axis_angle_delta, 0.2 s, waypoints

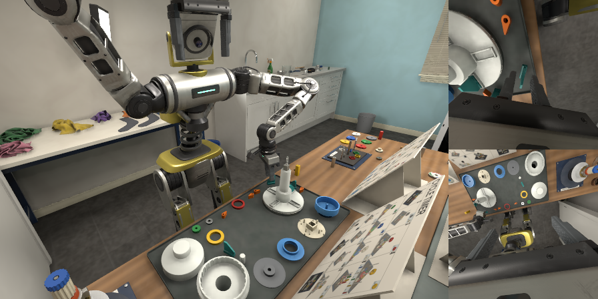R 310 -142 560, 0 0 -100, 0 -100 0, 110. L 246 216 50, 7 12 -99, -88 48 -1, 30. Base. Camera 728 -448 578, -69 58 -44, 66 75 -3

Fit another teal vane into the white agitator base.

right position: 0.0 0.0 0.0
left position: 0.0 0.0 -1.6; rotation: -0.03 -0.90 -0.42 0.1
base: 0.0 0.0 0.0
